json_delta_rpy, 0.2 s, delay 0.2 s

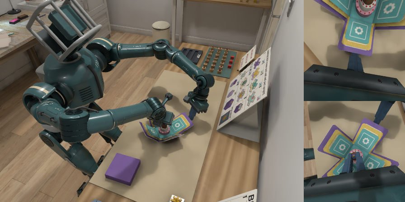R 469 17 75, 1 50 -87, 100 -1 0, 12. L 569 122 41, -18 -18 -97, -72 69 0, 0. Base. Camera 724 -663 837, -31 69 -66, 92 39 -3

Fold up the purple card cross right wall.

{"right": {"grip": 0.08}, "left": {"position": {"x": -11.4, "y": -9.8, "z": 9.8}, "rotation": {"roll": -5.5, "pitch": 4.7, "yaw": 3.7}}}
